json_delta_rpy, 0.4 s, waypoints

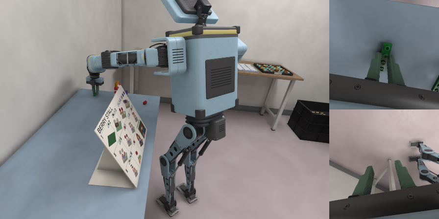R 426 -314 183, 1 0 -100, -99 -11 -1, 44. L 597 413 21, 0 0 -100, -71 -70 0, 15. Base. Camera -782 910 681, 67 -57 -47, -61 -79 9

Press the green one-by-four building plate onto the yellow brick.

{"right": {"position": {"x": -0.3, "y": 0.1, "z": 0.4}}, "left": {"position": {"x": -59.5, "y": -53.9, "z": 119.2}, "rotation": {"roll": -0.2, "pitch": 0.1, "yaw": 4.1}, "grip": 0.00}, "base": {"forward": -0.1, "left": 0.1, "turn_left": 0.0}}
